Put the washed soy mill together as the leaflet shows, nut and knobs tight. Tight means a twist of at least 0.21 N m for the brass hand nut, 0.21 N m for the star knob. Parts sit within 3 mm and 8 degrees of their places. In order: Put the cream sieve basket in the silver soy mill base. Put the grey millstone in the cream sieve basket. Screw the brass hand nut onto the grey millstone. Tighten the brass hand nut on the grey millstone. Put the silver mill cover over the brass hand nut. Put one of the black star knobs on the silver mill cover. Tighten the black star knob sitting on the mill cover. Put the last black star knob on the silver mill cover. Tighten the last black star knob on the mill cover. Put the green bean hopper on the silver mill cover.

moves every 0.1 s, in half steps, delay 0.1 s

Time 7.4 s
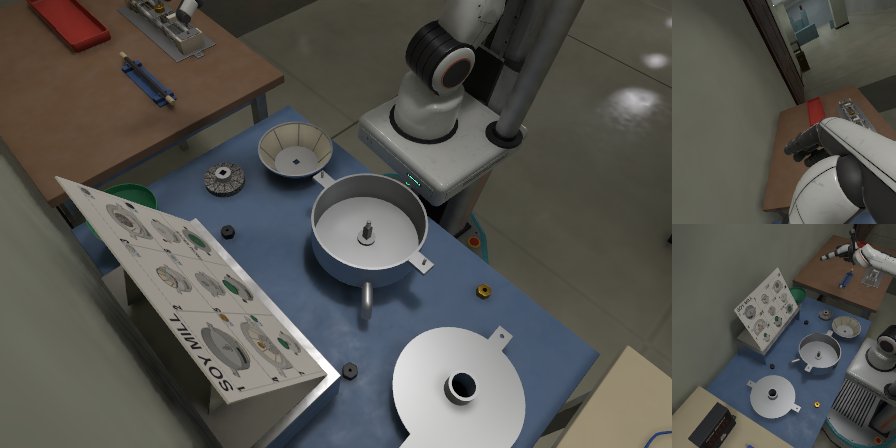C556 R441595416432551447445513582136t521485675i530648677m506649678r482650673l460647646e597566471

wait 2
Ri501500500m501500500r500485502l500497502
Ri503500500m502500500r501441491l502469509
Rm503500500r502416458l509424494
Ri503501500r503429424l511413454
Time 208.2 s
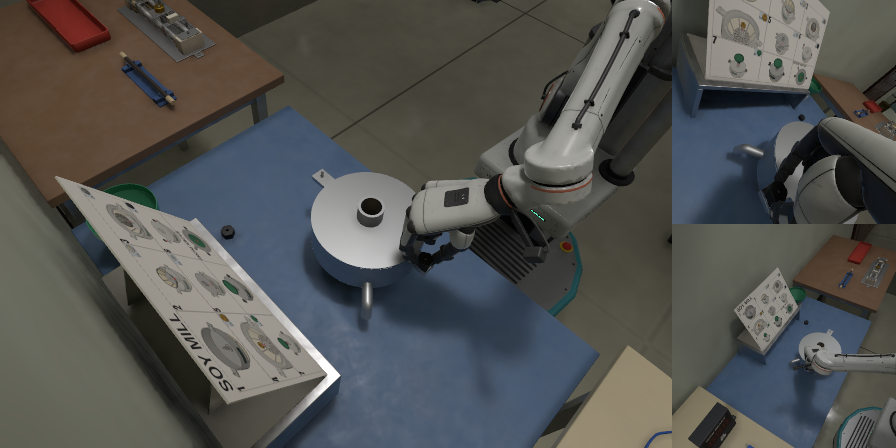C556 R553682351500600500402500519011t517544677i526588678m510563599r486558588l469558579e638589434

Rt503499499i497501500
Rt501496500i499504500
Rt499496500i500505500
Rt494498500i505503500
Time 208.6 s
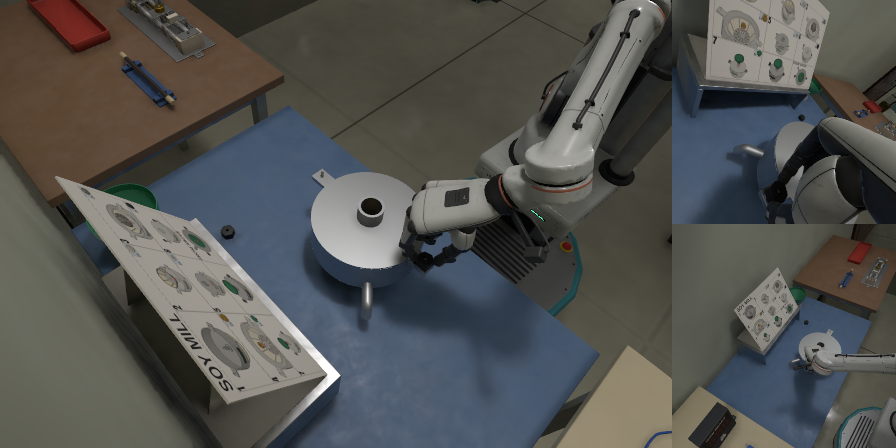C556 R553682351499600500402500519015t521541676i522591678m510563599r486558588l469558579e638589434

R500500502t487502500i513499500
Rt482507500i517493500
Rt484509500i515491500
Rt494510499i506490499
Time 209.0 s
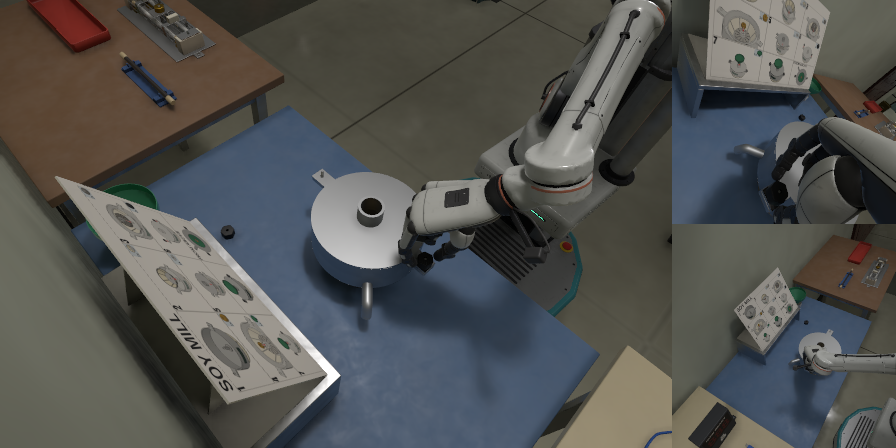C556 R553682351500600500402500519012t505543677i537589678m510563599r486558588l469558579e638589434

Rt505513499i498488498
Rt512515498i493485496
Rt514509500i493488497
Rt513508499i493489496
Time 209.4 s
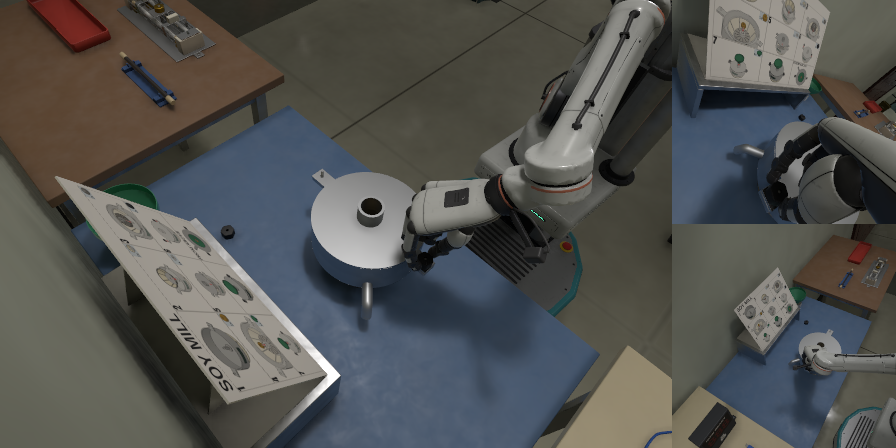C556 R553682351500600500402500519000t504552676i540581678m510563599r486558588l469558579e638589434

Rt513508499i493489496
Rt513509498i492489495
Rt514510497i492489495
Rt515511496i492488494
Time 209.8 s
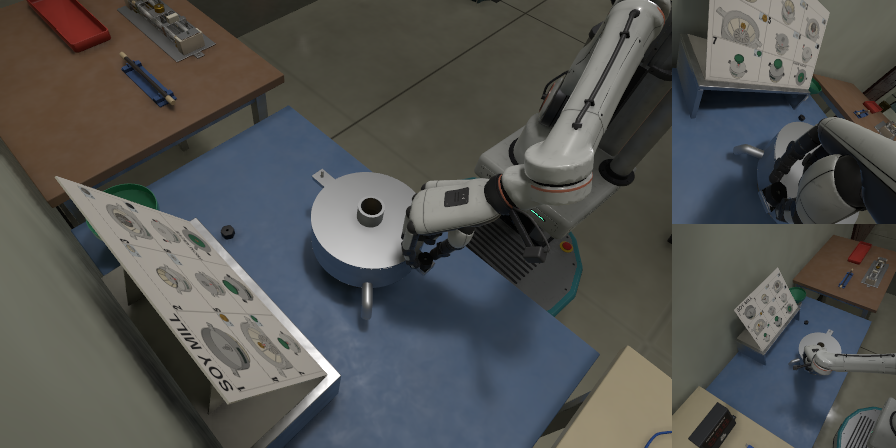C556 R553682351500600500402500519005t508548677i535585679m510563599r486558588l469558579e638589434

Rt515513495i493487494
Rt514515495i494486495
Rt512516495i495485495
Rt505499500i495501500
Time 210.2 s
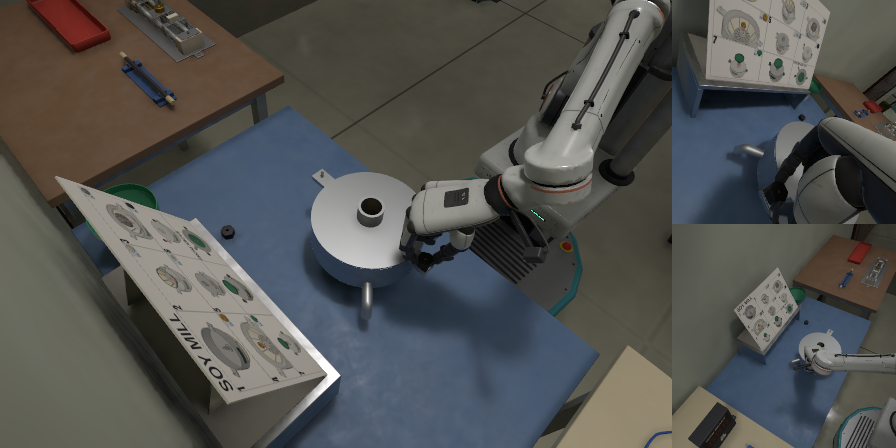C556 R553682351500600500402500519011t517543677i525588678m510563599r486558588l469558579e638589434

Rt503497500i498503500
Rt501495500i500505500
Rt498497499i503503499
Rt490500500i510500500
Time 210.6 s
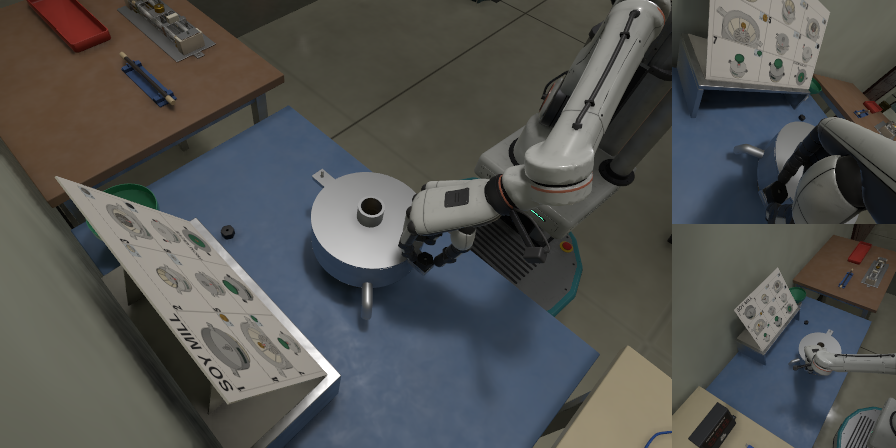C556 R553682351500600500402500519017t521539677i522592678m510563599r486558588l469558579e638589434

Rt484505500i516495500
Rt483509500i517492500
Rt490510499i510491499
Rt500512499i500489498
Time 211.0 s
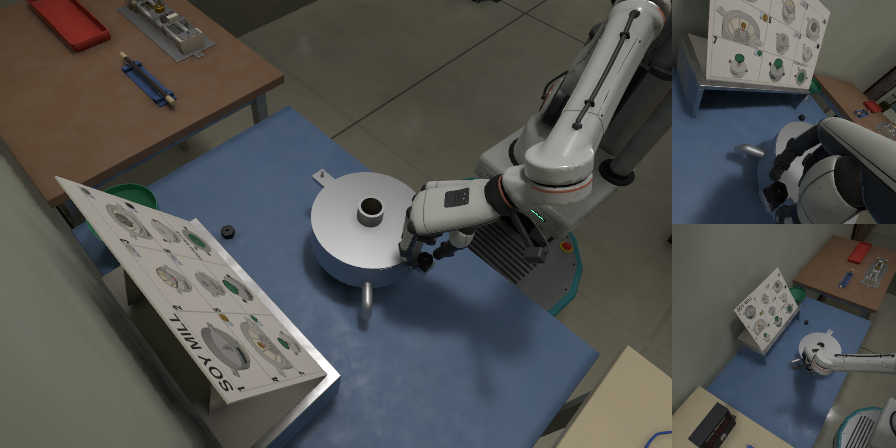C556 R553682351500600500402500519009t503545677i540587678m510563599r486558588l469558579e638589434

Rt509514499i493486497
Rt512515498i492485496
Rt513508500i494489497
Rt513508499i494490496
